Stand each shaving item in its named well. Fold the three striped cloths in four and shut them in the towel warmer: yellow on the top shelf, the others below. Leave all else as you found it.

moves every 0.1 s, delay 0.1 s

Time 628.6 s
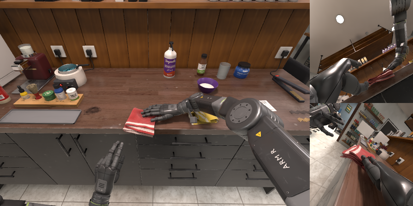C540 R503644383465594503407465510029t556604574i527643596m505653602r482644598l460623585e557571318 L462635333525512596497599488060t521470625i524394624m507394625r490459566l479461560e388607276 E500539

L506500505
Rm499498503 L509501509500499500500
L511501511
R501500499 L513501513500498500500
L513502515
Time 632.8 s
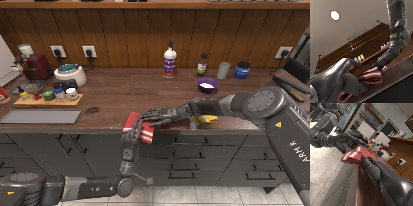C540 R501644375465594503407465510030t556604574i527643597m505653602r483645598l460623585e565562317 L478635362520512597498599488059t518470625i524396625m507396625r490459566l479461560e407611289 E500539

Rm500498502r500501498 Li500505500m500505500
Lt500498500i500505500m500505500
Rm500498501r500501497 Li500505500m500505500
Rr500502495 Li500505500m500505500
Rr500503495 Lt500499500i500504500m500505500
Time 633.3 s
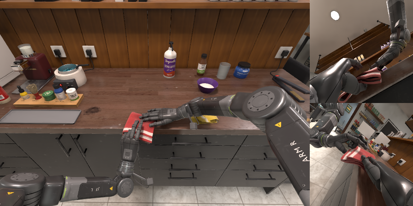C540 R501644375465594503407465510029t556604574i527643597m504653602r483644599l460623585e565562317 L478635362520512597498599488048t515468625i524405626m506404625r490459566l479461560e407611289 E500539

Rr500503494 Lt500497500i500504500m500505500
Rr500500499 Li500504500m500505500
Rr500498503 Lt500497500i500504500m500505500
Rm500498503r500499503 Lt500497500i500504500m500505500
Rr500499503 Lt500496500i500505500m500505500
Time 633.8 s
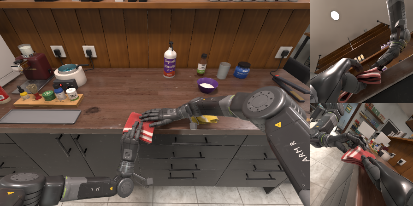C540 R501644375465594503407465510030t556604574i527643597m504653601r482646596l460623585e565562317 L478635362520512597498599488038t515464625i524412625m506412625r490459566l479461560e407611289 E500539

Li500505500m500505500
Rr500499501 Lt500496500i500505500m500505500
Lt500496500i500505500m500505500
Lt500494500i500505500m500505500
Lt500494500i500505500m500505500
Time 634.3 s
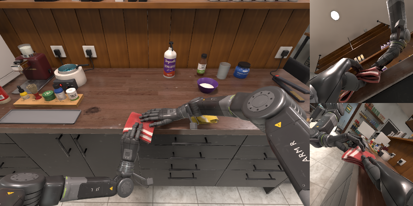C540 R501644375465594503407465510030t556604574i527643597m504653602r482645597l460623585e565562317 L478635362520512597498599488024t515459625i524420626m506420625r490459566l479461560e407611289 E500539

Li500505500m500505500
Lt500496499i500505500m500505500
Li500505500m500505500
Li500505500m500505500
Li500506500m500505500
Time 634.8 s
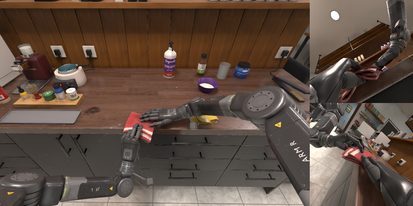C540 R501644375465594503407465510030t556604574i527643597m504653602r482645597l460623585e565562317 L478635362520512597498599488012t515454625i524427626m506427625r490459566l479461560e407611289 E500539

Li500506500m500506500
Li500506500m500506500
Li500507499m500506499
Li500508499m500507499
Lm500507499
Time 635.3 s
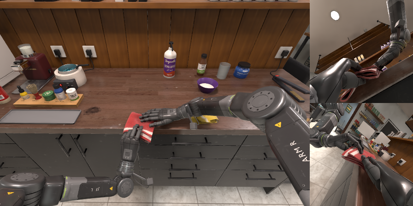C540 R501644375465594503407465510030t556604574i527643597m504653602r482645597l460623585e565562317 L478635362520512597498599488009t515457626i524433626m507432626r490459566l479461560e407611289 E500539

Li500507499m500507499
Li499502500m500508499
Lt501487496i499505498m499506497l500500499
Lt502475491i498512496m499511495r500500498l500500498
Lt504465484i497517494m499516492r500500497l501500497
Lt504464483i497518494m499518492
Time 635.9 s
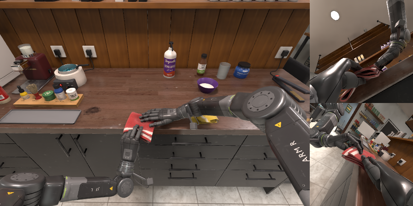C540 R501644375465594503407465510030t556604574i527643597m504653602r482645597l460623585e565562317 L478635362520512597498599488006t515456625i524435626m507435626r490459565l478461559e407611289 E500539

Ri500500501 Lt504465483r500500497l501499497
Li498519494r500500497
Ll500500498
Ri501500500 Lr500499497l500500498
Ll500500498
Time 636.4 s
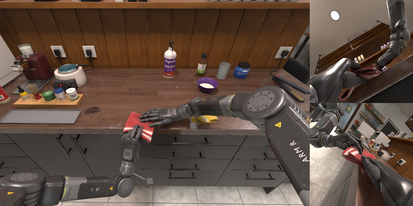C540 R501644375465594503407465510030t556604574i527644597m504653602r482645597l460623585e565562317 L478635362520512597498599488005t515455625i524435626m507435626r490459561l479461555e407611289 E500539

Ri500501499m500498503r500499501 Lr500499497l500499498
L500498499r500499497l500499498
hold
Lr500499498l500499499
Rm500498502 Ll500499499
Rm500498501
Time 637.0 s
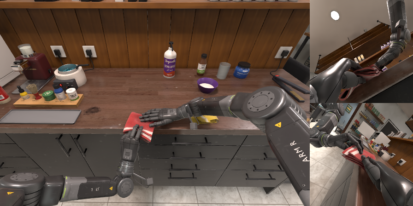C540 R501644375465594503407465510031t556604574i527645595m504654602r482645597l460623585e565562317 L478635362520512597498599488005t515455625i524435626m507435626r490458556l478459551e406611289 E500539

Ri500499500m500498502
hold
Ri500498501
Ri500497502 L500498500
hold
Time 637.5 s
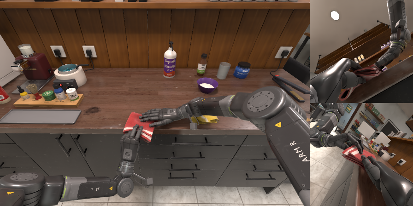C540 R501644375465594503407465510030t556604574i527644595m504654602r482645597l460623585e565562317 L478635362520512597498599488005t515455625i524435626m507435626r490457556l478458551e406611289 E500539

Ri500498503
Ri500499502
hold
Ri500499502m500497502
hold
hold
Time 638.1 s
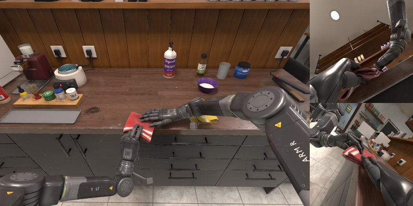C540 R501644375465594503407465510029t556604574i527643597m504653602r482645597l460623585e565562317 L478634362520512597498599488005t515455625i524435626m507435626r490457556l478458551e406611289 E500539

L500498499
Ri500499501m500498503
hold
hold
Rr501500501
Ri500499501
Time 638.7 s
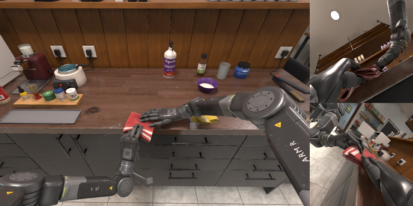C540 R501644375465594503407465510029t556604574i527643597m504653602r482645597l460623585e565562317 L478634362520512597498599488005t515455625i524435626m507435626r490457556l478458551e406611289 E500539

hold
Ri500499500r500501499
Rr500501498
hold
Ri500500501r500501498
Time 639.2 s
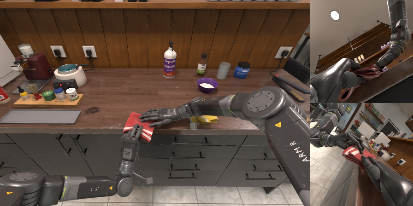C540 R501644375465594503407465510029t556604574i527643596m504653602r483646597l460623585e565562317 L478634362520512597498599488005t515455625i524435626m507435626r490457556l478458551e406611289 E500539

Ri500499502r500501498
Ri500499502
Rr500501497
R500498499r500502496
R500494499r500502495
R501489499r500503494e506492498
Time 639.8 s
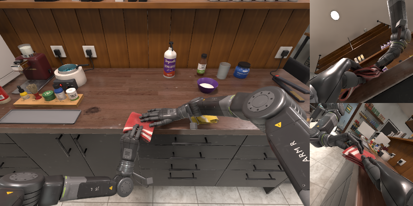C540 R501644375465594503407465510029t556604574i527643597m504653602r483644599l460623585e565562317 L478634362520512597498599488005t515455625i524435626m507435626r490457556l478458551e406611289 E500539

R501484499501501499500m500499502r500502495e511490498
R502479499i500500499r500500501e513488498
R502476499501501500500i500501499m500501499r500498504e513486497 Le500497503
R505476498500502500500m500501498e515487497
R509477498500503500500e520488494
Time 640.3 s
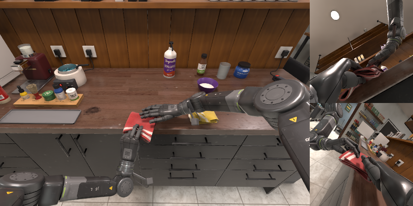C540 R502636375466594504407465511029t556604574i527643597m504652604r483646596l460623585e570557316 L478634362520512597498599488005t515455625i524435626m507435626r490457556l478458551e406610289 E500539

R514481497500503500500e522489492
R518483496500504500500e525492491
R520486495500504500500e526495490 L500497499
R521487495500504500500e526497489 L499493500
R521488495500504500500e524496489 L497487501
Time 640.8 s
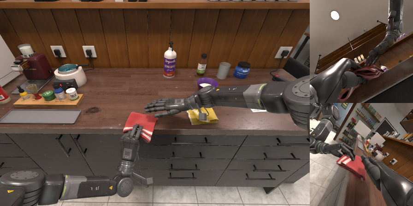C540 R509627374466594506408466517030t556604574i527644597m504653602r483644598l460623585e582552312 L478634362520512597498599488005t515455625i524435626m507435626r490457556l478458551e406610290 E500539

R521488495500505500500e522493490 L496483502
R520488495500505500500e519491488 L495480502
R520487495500504500500e519492488 L494477503500500500500
R520488494500504500500e520496487 L491477502500499500500
R520487494500505500500e520494486 L490477502500498500500
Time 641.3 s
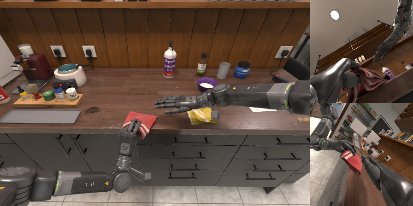C540 R519622372467594509409466524030t556604574i527644597m504653602r483644598l460623585e593548306 L476626363520512597498599488005t515455625i524435626m507435626r490457556l478458551e402606291 E500539

R516487491500505500500 L489479501
R508482488500506500500 L489476502500498500500
R500486483500506500500 L488479501500497500500
R494485481500505500500 L488478501
R490486481500504500500 L489478501501498500500
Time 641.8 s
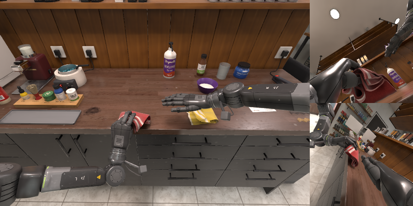C540 R525615367468594513412465533030t556604574i527644597m504653602r483644598l460623585e602543299 L471615365516513598498599487005t515455625i524435626m507435626r490457556l478458551e395600290 E500539

R489486482500505500500 L489478502500498500500
R489487482500505500500 L488478501500497500500
R489487481500505500500 L486478501500497500500e488487499
R488487481500504500500 L485480500500498500500
R489486481500505500500 L483483501500498500500
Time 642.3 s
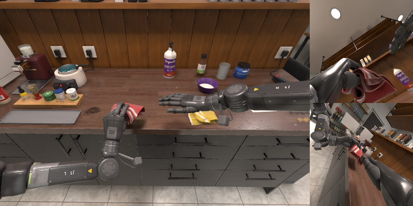C539 R520609358469594516415465540030t556604574i527644597m504653602r483644598l460623585e605535295 L465605366512513598498599487005t515455625i524435626m507435626r490457556l478458551e389595289 E500539

R489487483500504500500 L480487501500498500500
R491489485500503500500 L478490500500498500500
R493491489500503500500 L477491499500498500500
R495493492 L477492500500498500500
R497496494500501500500 L478492500500498500500
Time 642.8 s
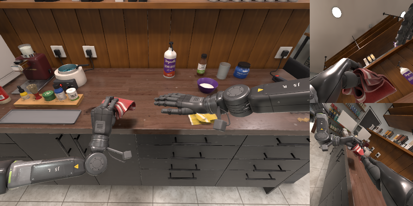C539 R516603351470594518418465546030t556604574i527644597m504653602r483644598l460623585e604528292 L454598367509514599499599486005t515455625i524435626m507435626r490457556l478458551e382590285 E500539

L478492499e487488491
L478492499500498500500e487487491
L477492500
L478492500500498500500
L477492499
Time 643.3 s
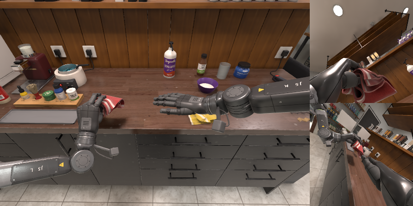C540 R515602350470594518419465547030t556604574i527644597m504653602r483644598l460623585e604526292 L443595367506514599499599486005t515455625i524435626m507435626r490457556l478458551e376584280 E500539

L478492499500498500500
L477492499500498500500
L477492500500498500500
L477492500
L478492500500498500500
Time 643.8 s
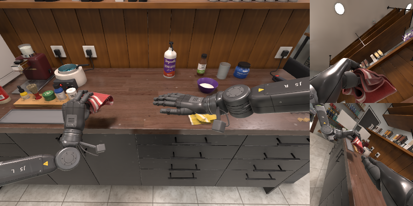C539 R515602350470594518419465547030t556604574i527644597m504653602r483644598l460623585e604527292 L431592367503514599500599486005t515455625i524435626m507435626r490457556l478458551e370580273 E500539

L477492499
L478492499500498500500e492488489
L478492500
L478492500500498500500
L478492500500498500500
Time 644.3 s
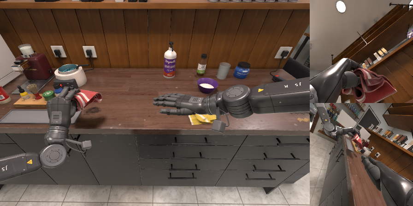C539 R515603350470594518419465547030t556604574i527644597m504653602r483644598l460623585e604527292 L419588368500515599500599485005t515455625i524435626m507435626r490457556l478458551e366575268 E500539

L478491499500498500500
L478492499500498500500
L480493499
L483493500500499500500
L487494500
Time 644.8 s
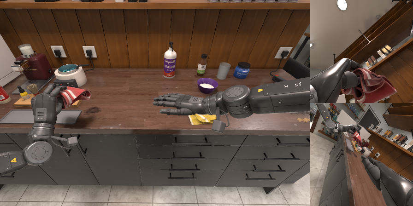C539 R515603350470594518419465547030t556604574i527644597m504653602r483644598l460623585e604527292 L408585368497515599501599485005t515455625i524435626m507435626r490457556l478458551e363571261 E500539

L491496500500499500500
L494497499
L498498499
hold
hold
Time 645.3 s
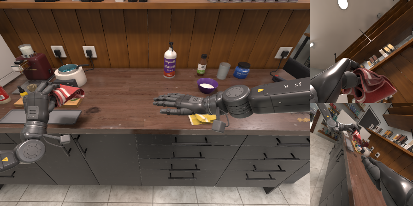C539 R515603350470594518419465547030t556604574i527644597m504653602r483644598l460623585e604527292 L403584368496515599501599485005t515455625i524435626m507435626r490457556l478458551e362570259 E500539

hold
hold
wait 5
B500502500
B500506500
B500511500
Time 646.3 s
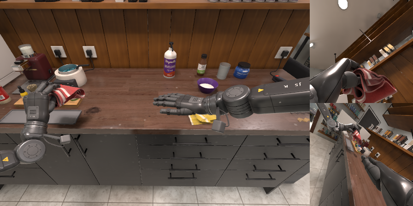C539 R515603350470594518419465547030t556604574i527644597m504653602r483644598l460623585e604527292 L403583368496515599501599485005t515455625i524435626m507435626r490457556l478458551e362570259 E500539

B500516500
B500521500
B499527500
B499532500
B500536500
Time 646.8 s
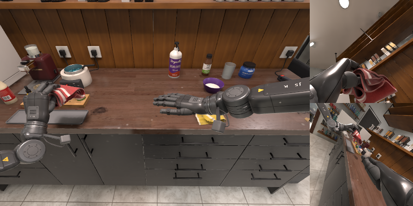C540 R515603350470594518419465547030t556604574i527644597m504653602r483644598l460623585e605527292 L403583368496515599501599485005t515455625i524435626m507435626r490457556l478458551e363570259 E500539

B500541500
B499545500
B499549500
B499553500
B499556500
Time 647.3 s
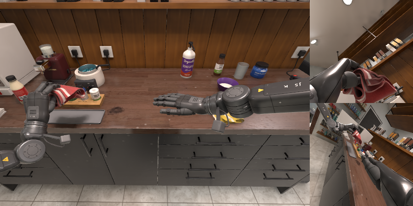C539 R515603350470594518419465547030t556604574i527644597m504653602r483644598l460623585e606527292 L403583368496515599501599485005t515455625i524435626m507435626r490457556l478458551e364570259 E500539

B499559501
B500561501
B500564500
B499566500
B499567500
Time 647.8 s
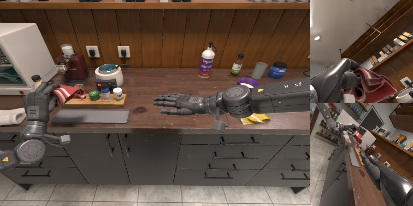C539 R515603350470594518419465547030t556604574i527644597m504653602r483644598l460623585e607527292 L403584368496515599501599485005t515455625i524435626m507435626r490457556l478458551e365570259 E500539

B499568500
B499568500
B499568500
B499569500
B499568500
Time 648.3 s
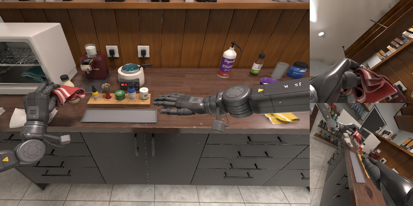C539 R515603350470594518419465547030t556604574i527644597m504653602r483644598l460623585e608527292 L403584368496515599501599485005t515455625i524435626m507435626r490457556l478458551e366570259 E500539

B499568500
B499565500
B499564500
B499561501
B500559500
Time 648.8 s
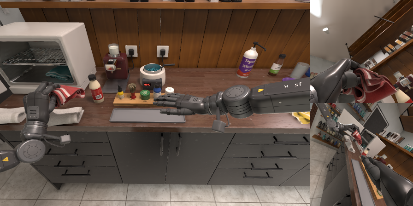C539 R515603350470594518419465547030t556604574i527644597m504653602r483644598l460623585e608527292 L403584368496515599501599485005t515455625i524435626m507435626r490457556l478458551e366570259 E500539

B500555500
B499552500
B499549500
B500544500
B500540500
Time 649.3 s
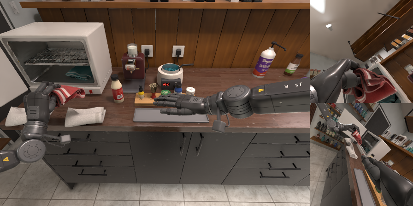C539 R515603350470594518419465547030t556604574i527644597m504653602r483644598l460623585e607527292 L403584368496515599501599485005t515455625i524435626m507435626r490457556l478458551e365570259 E500539

B499536500
B499531500
B500526500
B500521500
B500516500
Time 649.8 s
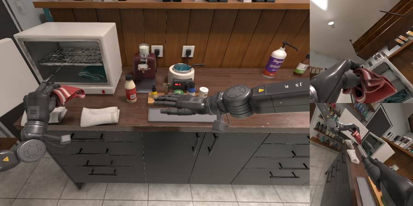C539 R516602350470594518419465547030t556604574i527644597m504653602r483644598l460623585e606527292 L403584368496515599501599485005t515455625i524435626m507435626r490457556l478458551e364570259 E500539

B500510501
B500505500
B504505500
B513512500
B524523500
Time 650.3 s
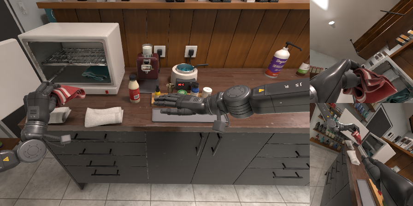C539 R515602350470594518419465547030t556604574i527644597m504653602r483644598l460623585e604527292 L403583368496515599501599485005t515455625i524435626m507435626r490457556l478458551e362570260 E500539

B534533500
B541539500
B542540500
B539537500
B532530500
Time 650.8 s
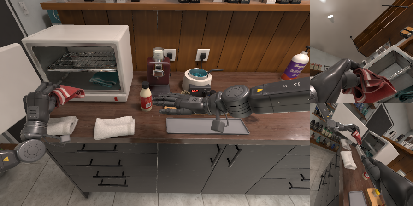C540 R515603349471594518419466547030t556604574i527644597m504653602r483644598l460623585e607527289 L403585368496516599501599484005t515455625i524435626m507435626r490457556l478458551e366570256 E500539

B523521500
B511511500
hold
hold
hold
